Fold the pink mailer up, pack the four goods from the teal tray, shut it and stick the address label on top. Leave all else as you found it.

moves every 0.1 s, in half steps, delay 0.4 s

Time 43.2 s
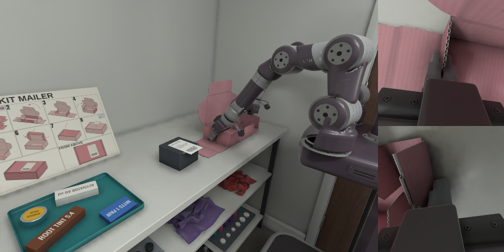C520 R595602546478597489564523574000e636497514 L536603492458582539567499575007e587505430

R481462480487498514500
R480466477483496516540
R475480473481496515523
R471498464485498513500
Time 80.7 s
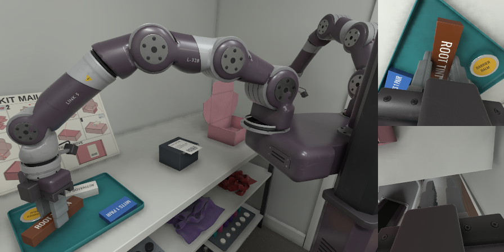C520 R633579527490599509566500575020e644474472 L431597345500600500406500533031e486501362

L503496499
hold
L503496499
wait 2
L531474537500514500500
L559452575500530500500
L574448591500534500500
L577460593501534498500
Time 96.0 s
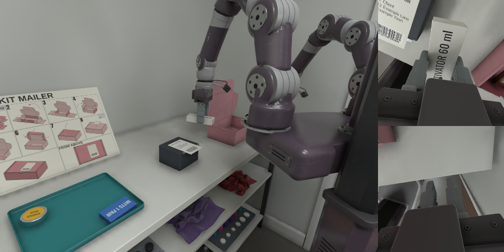C520 R633579528490599509566500575020e643475472 L524569459499600499538501592041e541455420

L586530588504524497500
L581544586504518497500
L569554578503510499500
L542536547503504499500
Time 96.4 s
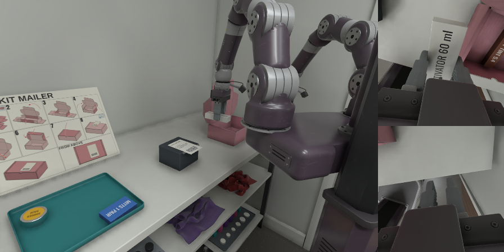C520 R633579528490599509566500575020e643474472 L544572478499600499557502582041e550460432

hold
L501498498
hold
hold
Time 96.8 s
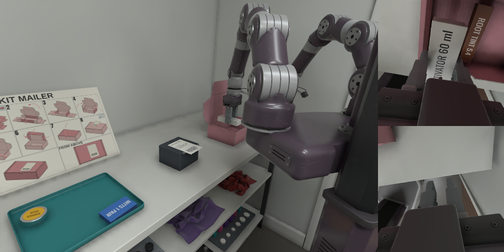C520 R633579528490599509566500575020e643474472 L560582495499600499565501576041e559473447

hold
L498500499
hold
hold
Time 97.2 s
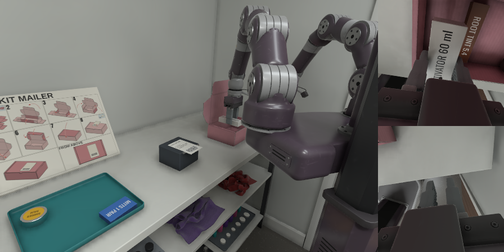C520 R633579528489599509566500575020e644474472 L561583496500600500565500576041e560475448

hold
L489516510
L480536519
L485556513
L494566504
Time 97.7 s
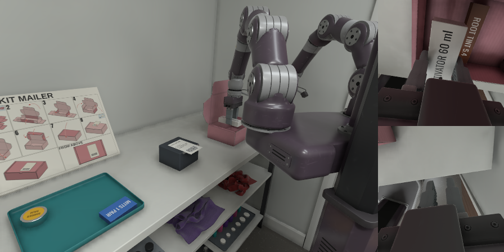C520 R633579528489599509566500575020e644474472 L561583496500600500565500576041e560475448

L499564497
L500554496
L501538498
L500524500
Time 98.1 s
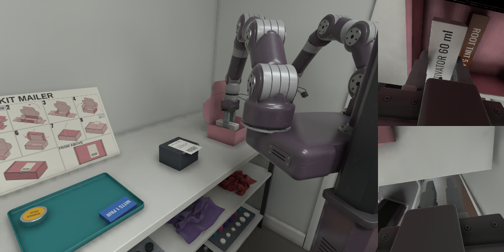C520 R633579528489599509566500575020e644474472 L558591499500600499565500576041e558481453

L499512497
L500502496500500500510
L499500497500500500509
hold
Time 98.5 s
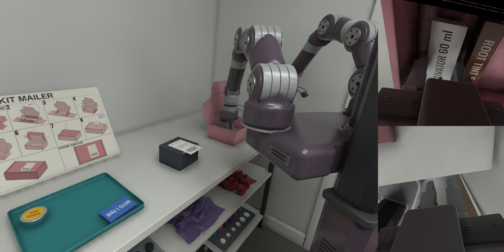C520 R633579528489599509566500575020e644474472 L558603499500600500565500576041e558490457

L499498497
hold
hold
hold
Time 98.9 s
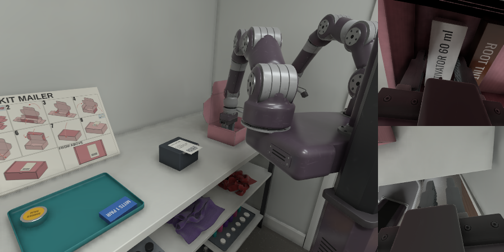C520 R633579528489599509566500575020e644474472 L558605499500600500565500576050e558492457

hold
hold
L499498497
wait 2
L499458497
L501418498
L501404498
L495406491500496500478
L468424460497482501500
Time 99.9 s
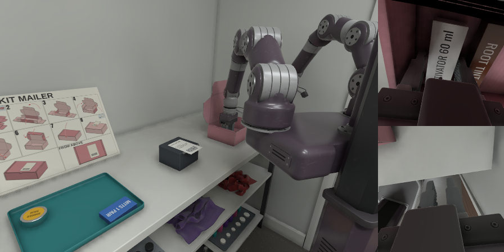C520 R633579528489599509566500575020e644474472 L558604499500600500565500576050e558492457

L440446427497466501500
L424464405497458501500
L417474396496456503500
L414480392496454503500
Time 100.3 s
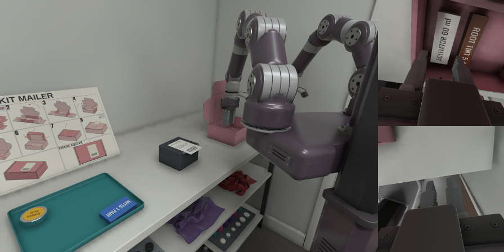C520 R633579528489599509566500575020e644474472 L557584497500600501563500578030e558478450

L415486390496454503500
L417490391496456505500
L418490389496456505500
L419494388496456505500
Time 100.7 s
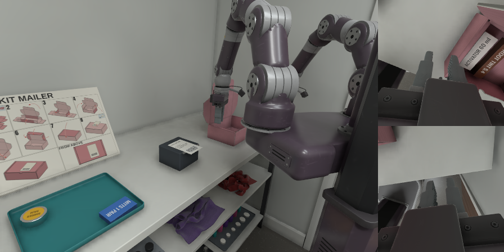C520 R633579528489599509566500575020e644474472 L540577477499600499536501593028e550465437

L419498388497456505500
L419502388497458505500
L420504390497458505500
L420508390497458507500
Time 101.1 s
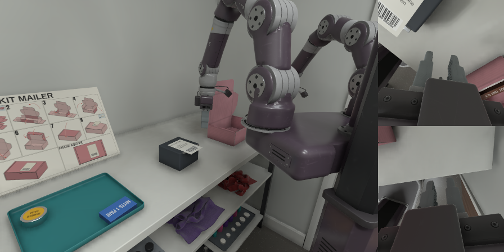C520 R633579528489599509566500575020e644475472 L521575453499600498502502600028e540458424

L421512388495460506500
L420514390497460505500
L420516390497460505500
L417516391497460507500
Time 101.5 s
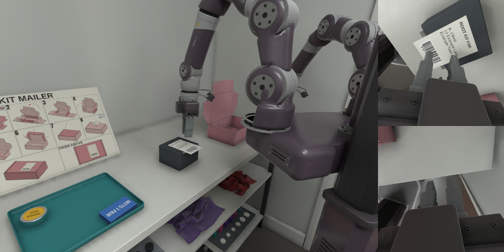C520 R633579528489599509566500575020e644475472 L503576429497600497470502595028e531457412

L415514390497462507500
L415514390497464507500
L414512392497466507500
L414510392497476505500
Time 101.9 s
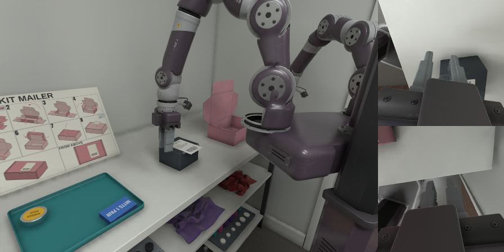C520 R633579528489599509566500575020e644475472 L486580406496600495443502582028e519460400

L422508400498486504500
L453504437
L485500475496498503500
hold
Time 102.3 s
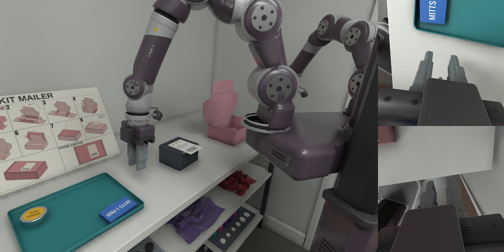C520 R633579528490599509566500575020e643475472 L467583382495600493423500564028e508466387

hold
hold
hold
L507536472500496500500
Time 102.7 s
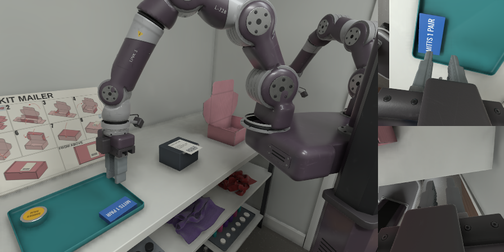C520 R632579528490599509566500575020e643475472 L458585371494600492421500561028e503471380

L515570451500494500500
L512574461500494500500
L505560480
L503540493
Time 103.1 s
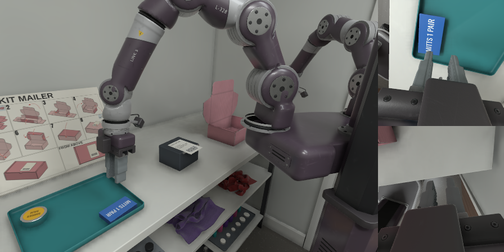C520 R633579528490599509566500575020e643475472 L458585371494599492420500561028e503471380

L504522497
L504508500
hold
hold
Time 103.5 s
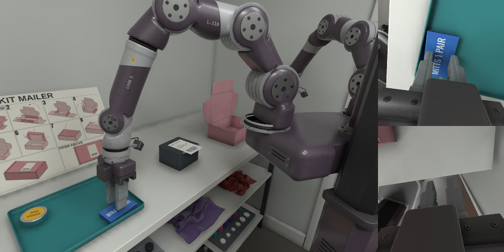C520 R632578528490599509566500575020e643475472 L460601364495600492418501558028e497481374

hold
L503504499
L497504505
L492504512
L489504514
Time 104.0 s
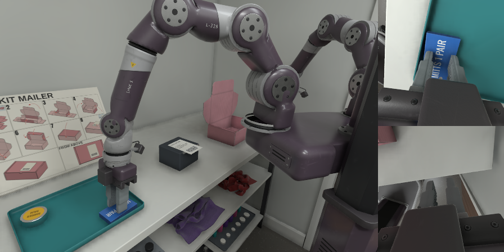C520 R633579528490599509566500575020e643475472 L460602364494599492418500558028e496483374

L486504515
L486504515
L489502514500500500510
L493492505
L496478498500500500532
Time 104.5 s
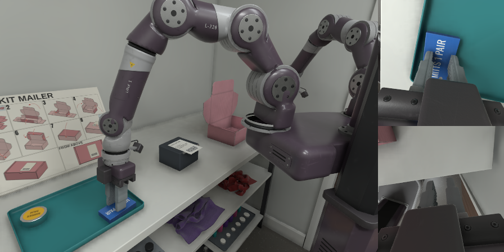C520 R633579528489599509566500575020e643475472 L458602366494599492418500558028e495484376

L496470489
L494472484
L497482488
hold
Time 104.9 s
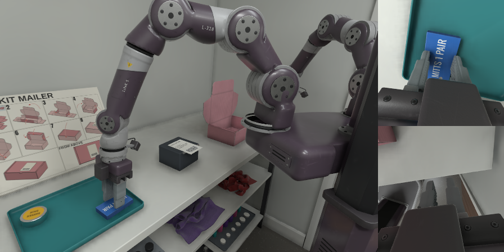C520 R633579528490599509566500575020e643475472 L456602369495599492419500558038e494484377

hold
hold
hold
hold
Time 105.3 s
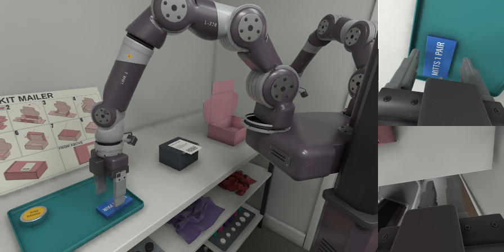C520 R633579528490599509566500575020e643475472 L454597366494599492419500558069e496481376

hold
L504498500
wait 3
L504518502500498500500
L505538503
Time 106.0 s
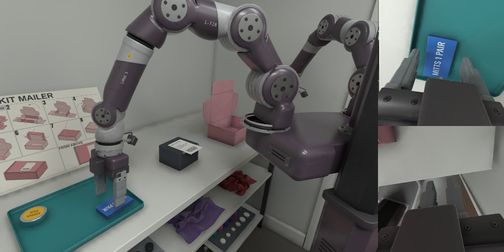C520 R633579528490599509566500575020e643475472 L455597366494599491418500558069e496481376

L504536502
L504524500
L503510499
hold
hold
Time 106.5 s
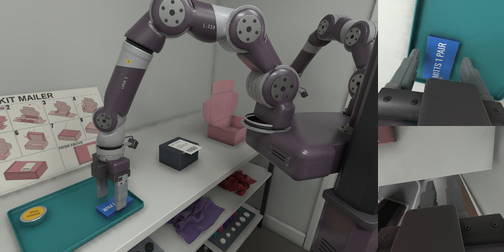C520 R633579528490599509566500575020e643475472 L455601367495599491418501557069e494484376

L503496499501500503475
hold
L503498499500498500500
hold
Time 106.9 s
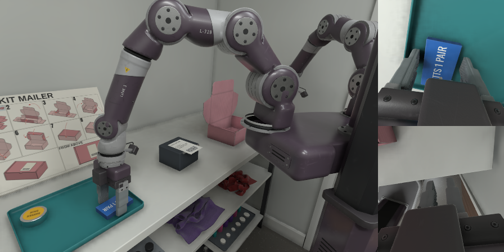C520 R633579528490599509566500575020e643475472 L455605367495599491418501557069e493487376

L501496498
L501482498500502500492
L503468499
L503462499
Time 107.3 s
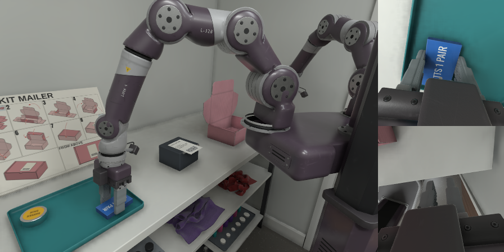C520 R633579528490599509566500575020e643475472 L455604367494599492418500557050e493487376

L503464499
L503478499
hold
hold
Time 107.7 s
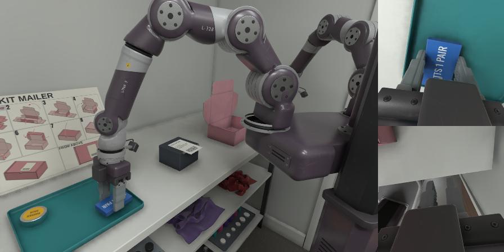C520 R632579528490599509566500575020e643475472 L455601367494599491418500557050e495484376

hold
hold
L529470532501526498500
L556444567501552494500
L572444581499558493500
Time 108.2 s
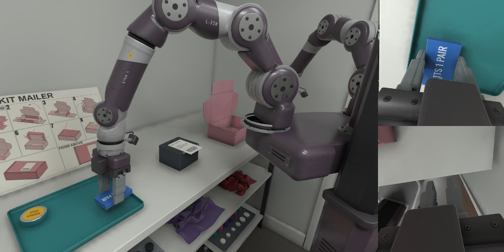C520 R633579528490599509566500575020e643475472 L455596367494599491418500557050e496481377

L578456587502560492500
L577464588503562490500
L577466588503560490500
L581468590503560493500
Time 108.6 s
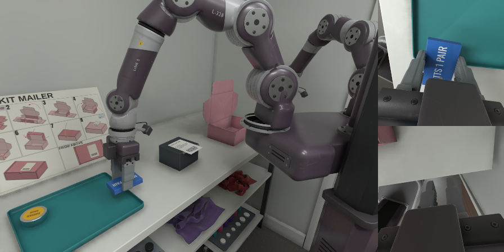C520 R633579528490599509566500575020e643475472 L463589377494600492435502576050e501474381

L581472590503562493500
L583474591503562493500
L581476590503560493500
L581480590505560494500
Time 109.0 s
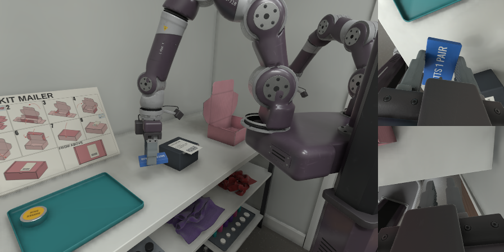C520 R633579528490599509566500575020e643475472 L479581396496600494475505597050e512463392

L583484591505562494500
L584486592505562494500
L584488592505562494500
L584490594505562494500
